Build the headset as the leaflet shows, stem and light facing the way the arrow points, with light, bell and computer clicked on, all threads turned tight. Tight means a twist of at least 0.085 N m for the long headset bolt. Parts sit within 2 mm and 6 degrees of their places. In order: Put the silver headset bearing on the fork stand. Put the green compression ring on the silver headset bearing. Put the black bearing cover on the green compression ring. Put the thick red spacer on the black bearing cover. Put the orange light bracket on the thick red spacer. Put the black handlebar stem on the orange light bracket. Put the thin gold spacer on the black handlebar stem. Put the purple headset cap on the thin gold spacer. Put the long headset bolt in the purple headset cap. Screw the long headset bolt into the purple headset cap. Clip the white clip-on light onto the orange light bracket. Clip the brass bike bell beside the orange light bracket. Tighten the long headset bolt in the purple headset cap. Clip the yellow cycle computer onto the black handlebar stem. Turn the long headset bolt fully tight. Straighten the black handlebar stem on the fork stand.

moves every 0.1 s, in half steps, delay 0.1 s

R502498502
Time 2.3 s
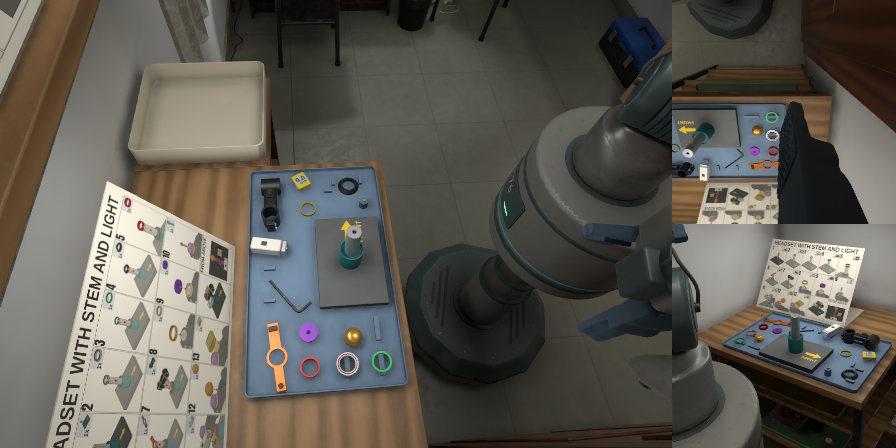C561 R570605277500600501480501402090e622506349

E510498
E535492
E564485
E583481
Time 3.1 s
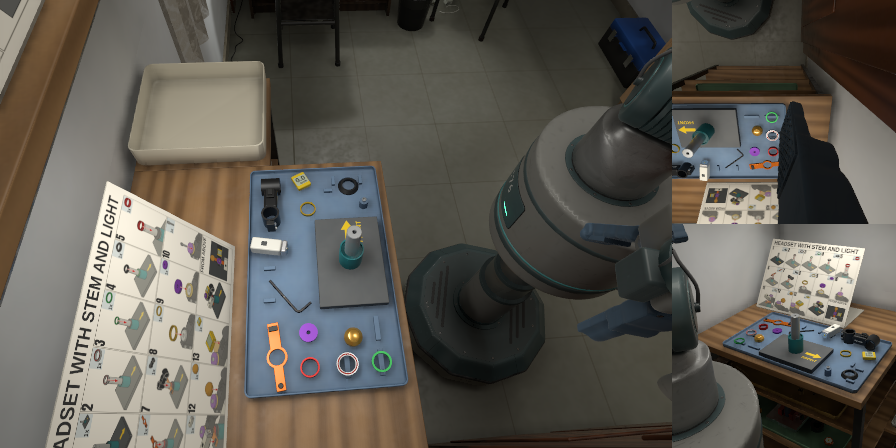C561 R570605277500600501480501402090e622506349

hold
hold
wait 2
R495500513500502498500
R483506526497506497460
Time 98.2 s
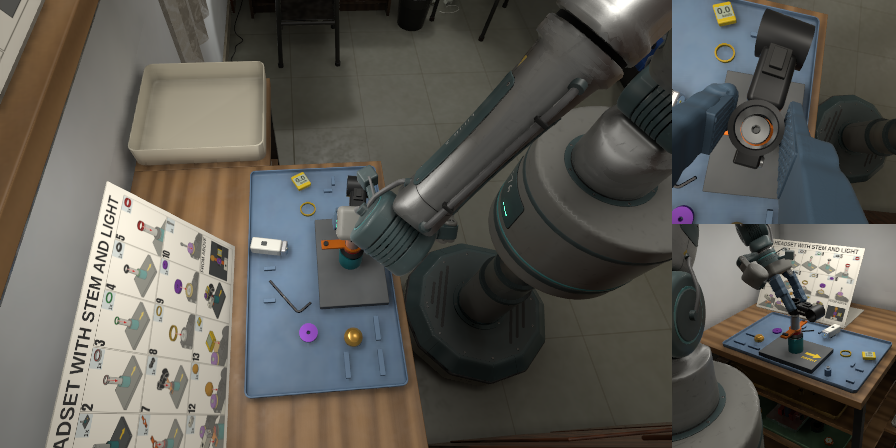C561 R516656338499583555600502499038e574531333

hold
hold
R500506502500498502500
R498512504500496502500
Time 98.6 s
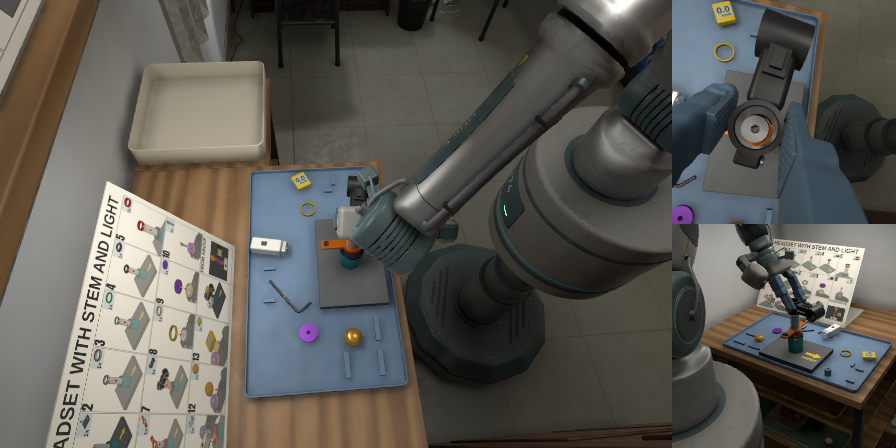C561 R516657338498583555600502499038e574531333

R498512504500490502500
R500506504500484500500
R502504504500482500500
R502502504500484500500
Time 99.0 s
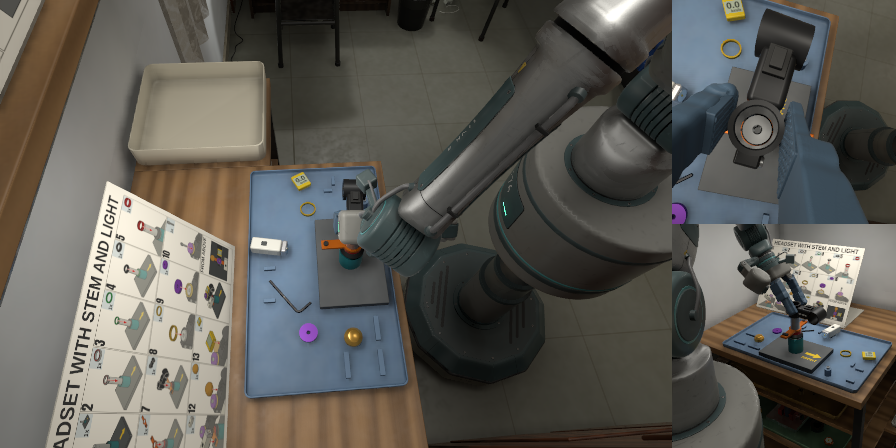C561 R516659339493583555600503509038e574531333

hold
R502498502
hold
hold
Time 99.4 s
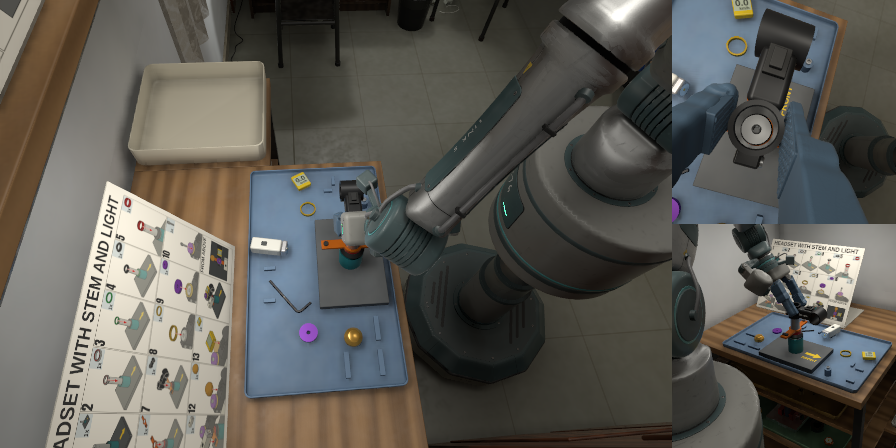C561 R516660339491583554599502513038e574530333

R502508500
R502520502
R502534502
R502538502
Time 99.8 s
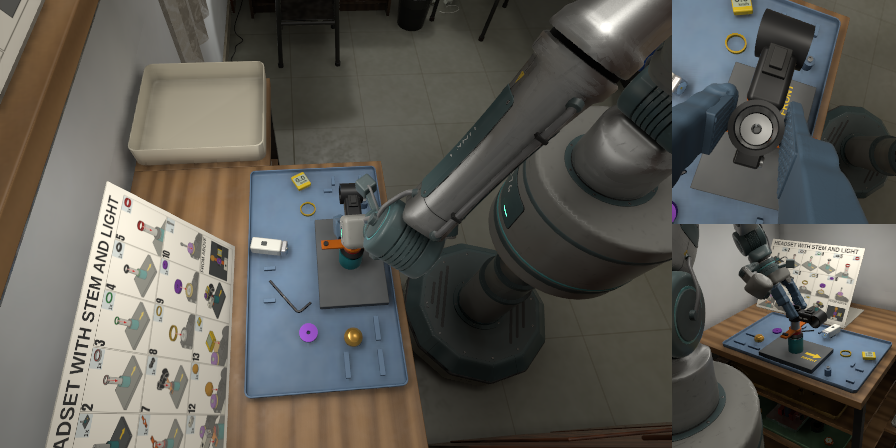C561 R516664339491583554599502513038e572533331

R502532500500500502500
R502518500
R504506502
hold
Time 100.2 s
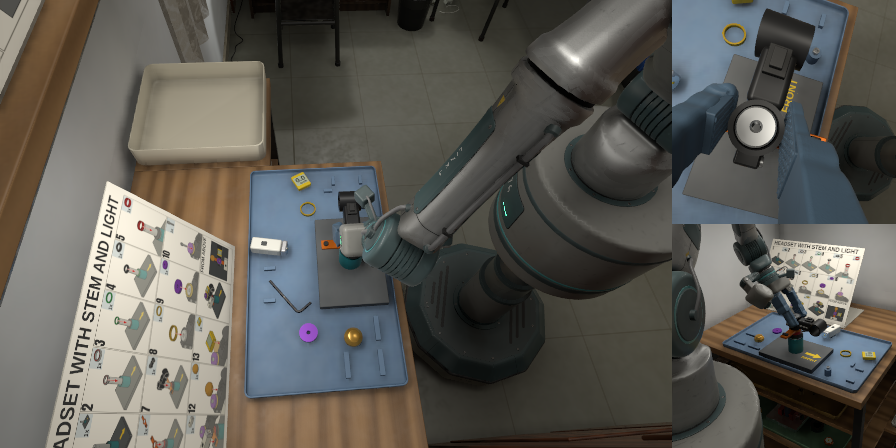C561 R516669339490583554599503513038e570536330

hold
R502498502500500500510
R502498502500500500506
hold
R502498500
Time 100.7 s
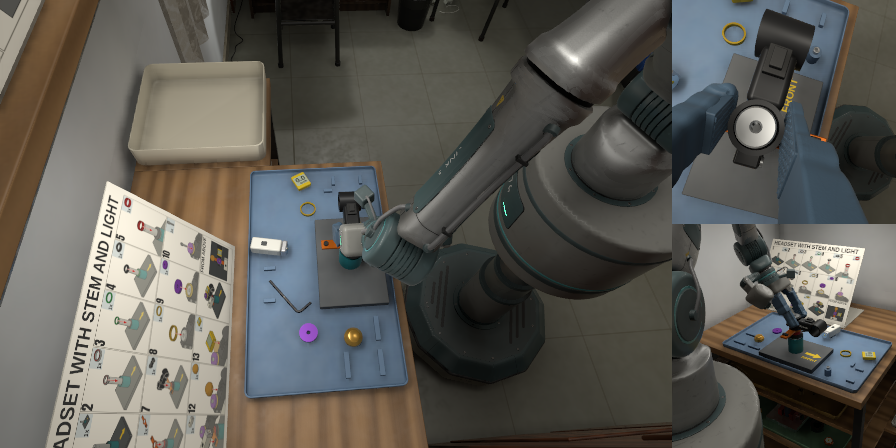C561 R516670339491583554599503513048e569536330

hold
R504496500
R506496502
hold
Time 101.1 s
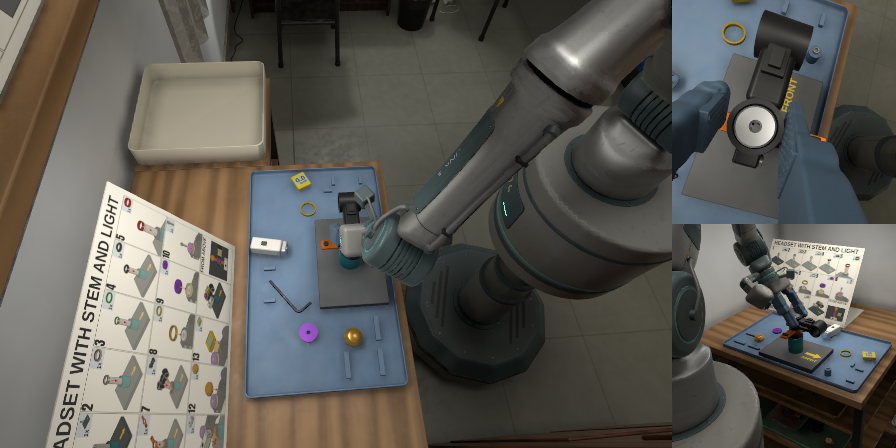C561 R516669339490583554599503513044e570536330

hold
hold
R502480500
R502460502500502500500
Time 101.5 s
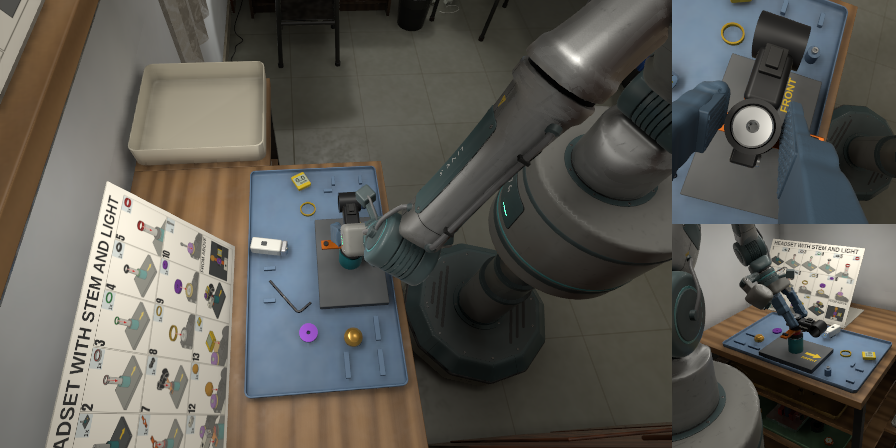C561 R516668339490583554599503513044e570535330

R502440504498512500500
R500430506494526500497
R491440512490544500500
R486458520486560498500
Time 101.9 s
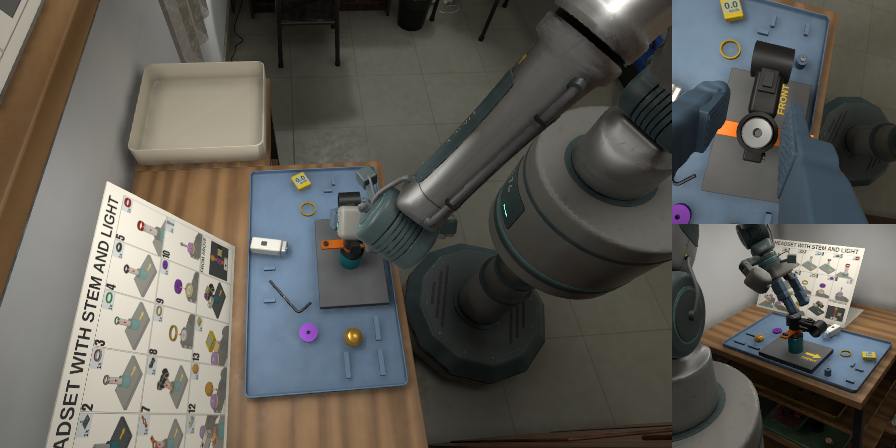C561 R515656340500586552600503495041e574530336

R480476524484568500500
R478486523484568503500
R478494522487568505500
R477500520487568506500
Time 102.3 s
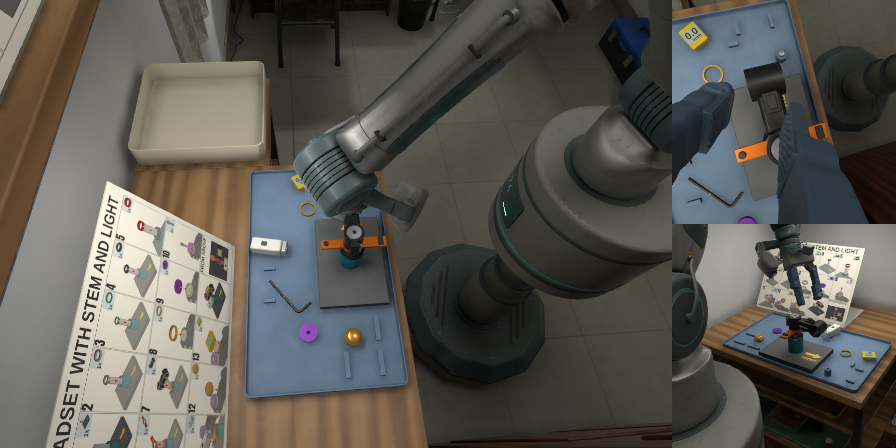C561 R510653345521591536585501447041e567532344

R475504521488568508500
R474508519491568508500
R475510518490568507500
R474514516493568507500
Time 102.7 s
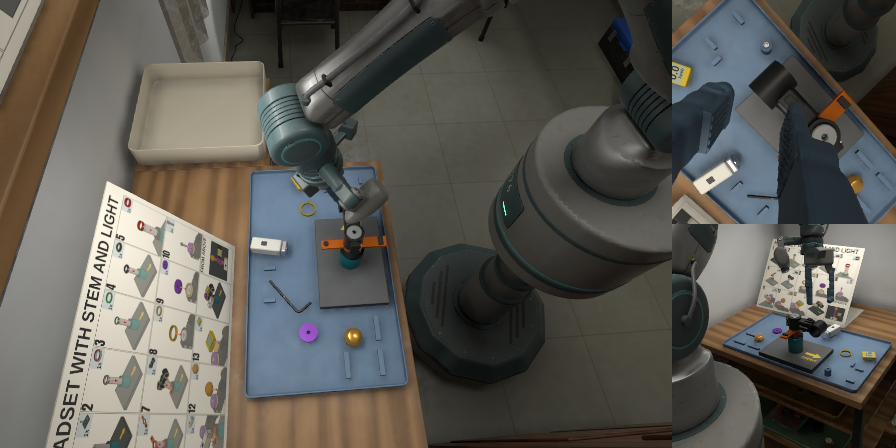C561 R504655348530594516548500412041e561536352

R473516517494568506500
R474518516496568505500
R473520516498570501500
R474520517498570500500
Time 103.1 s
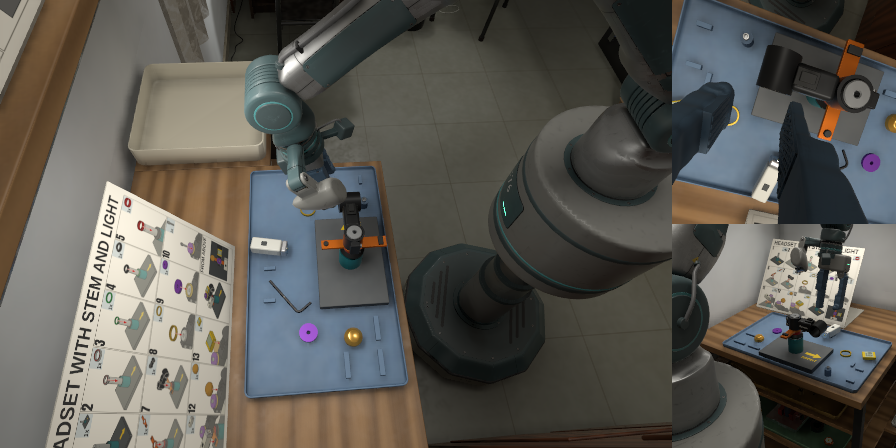C561 R498659352531595498499498400041e556541359

R474522518496568498500
R474522518494568497500
R475526517492568492500
R477526518490568491500
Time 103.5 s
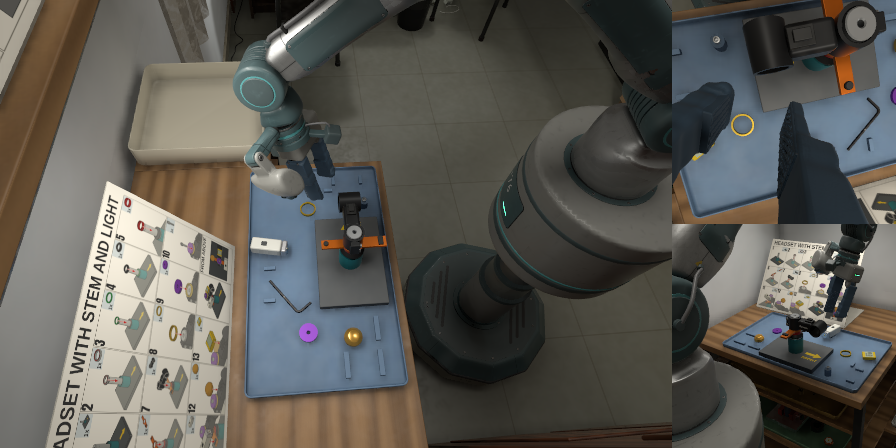C561 R492665355529593479450496413041e551547367

R477528517487566489500
R478528518485566489500
R481530518481566491500
R483530517478564492500
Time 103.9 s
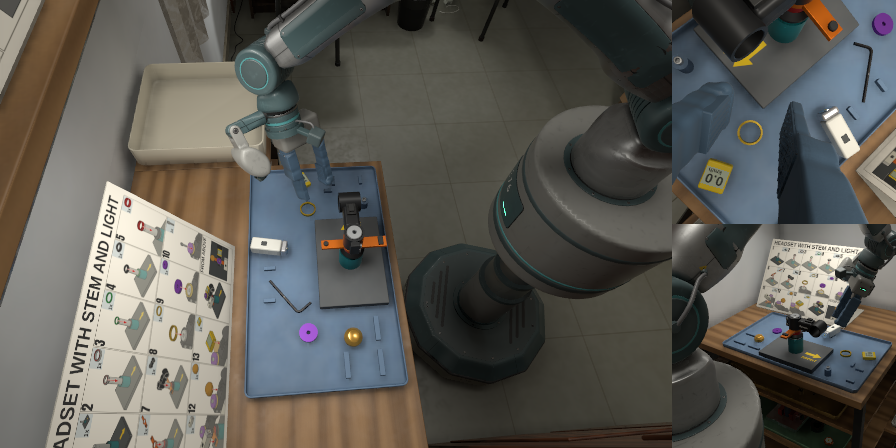C561 R487671358521588457415494448041e548553377

R485532519473562494500
R485534519471562496500
R488536519468562498500
R489538516466562501500
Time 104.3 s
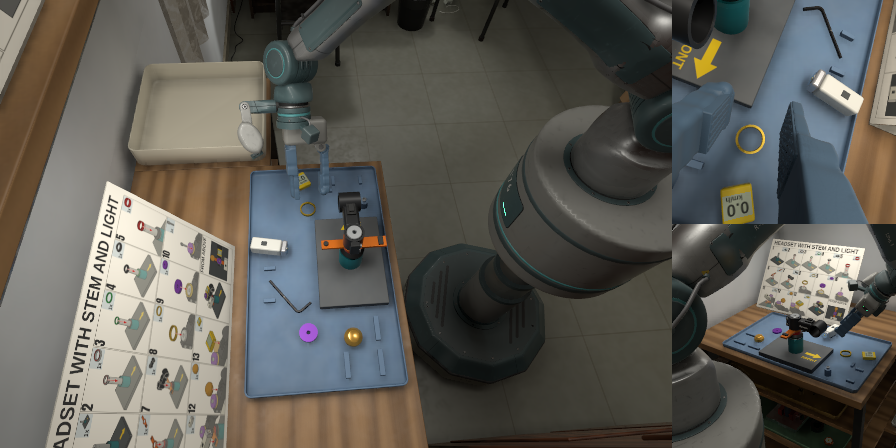C561 R483680363495574432400492499041e547558388

R491540515465560504500
R495542516467556508500
R496538514478540506500
R499530508486524505500
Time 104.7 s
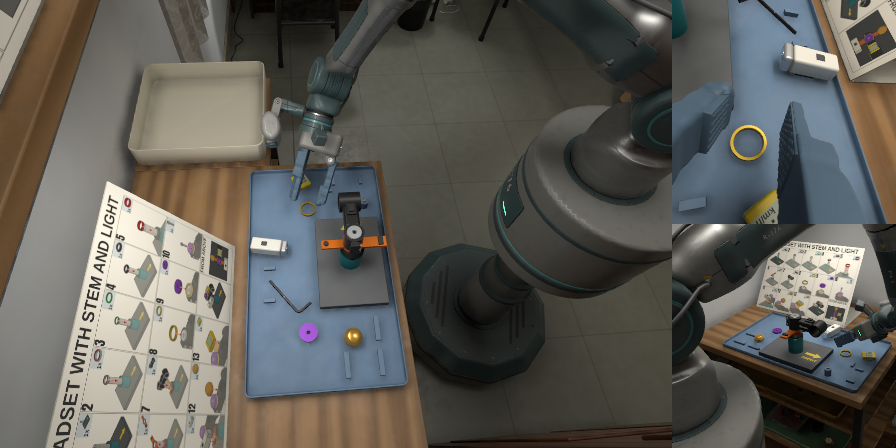C561 R482688366469559426406492533041e546565398

R500516500494510503500
hold
hold
hold
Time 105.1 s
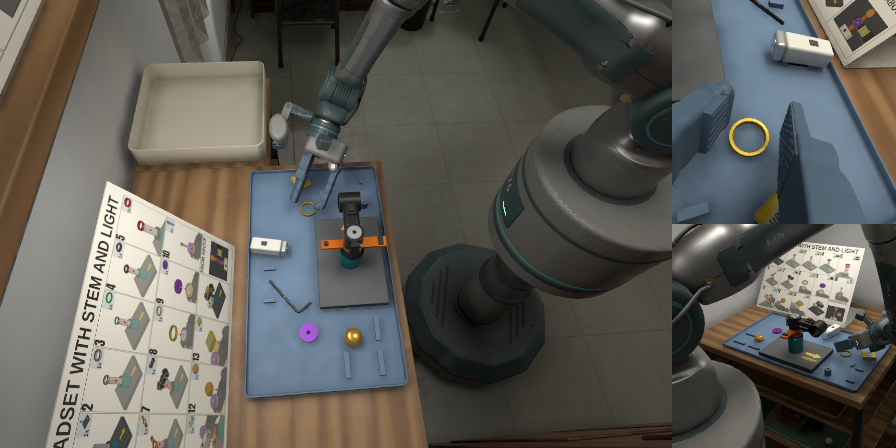C561 R482690366465557426407492537041e546568399

R500498500500500500500
hold
R504504497
R508514497
R508522497
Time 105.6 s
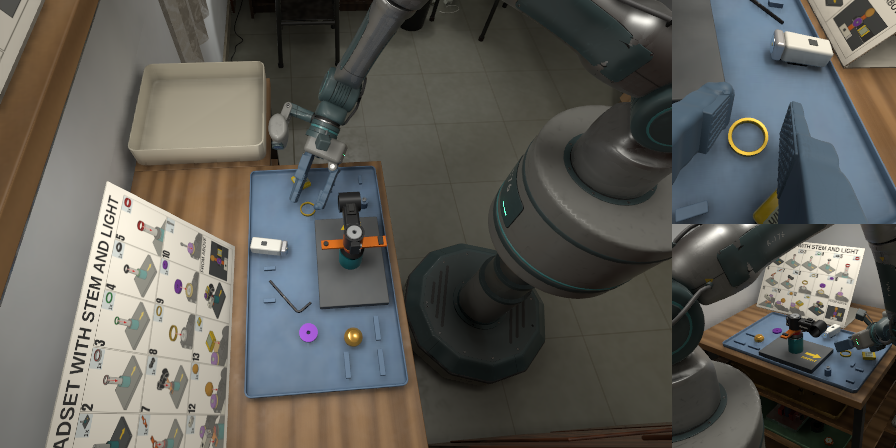C561 R482691366465557426407492537041e545569399

R506524497
R504518497
hold
hold
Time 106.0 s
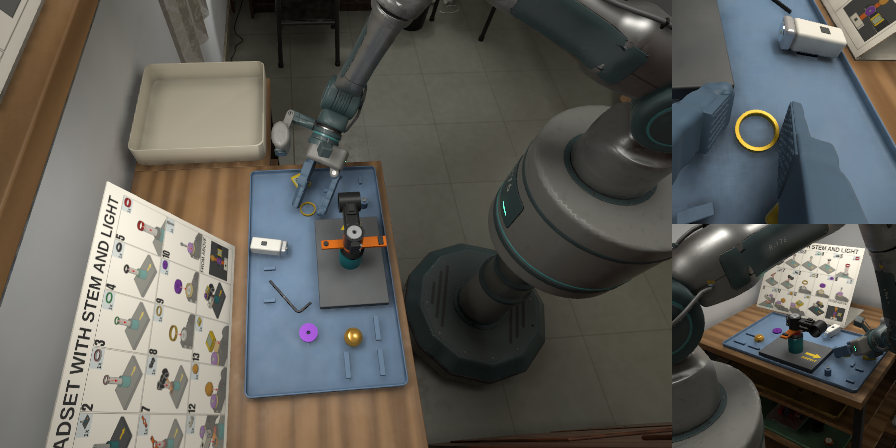C561 R483696365465557425407493537041e544572399

hold
R502500500500500502481
hold
hold
hold
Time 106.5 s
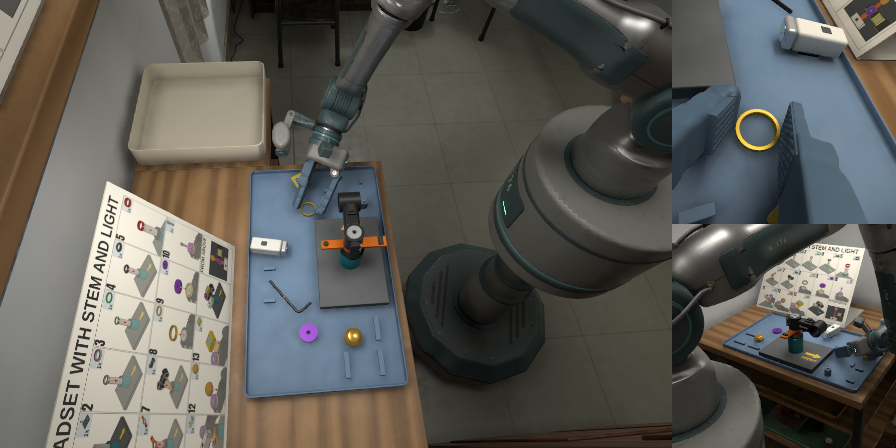C561 R483696365465557425407493537034e544572399

R500492500
R500482500
R502470498
R504466497
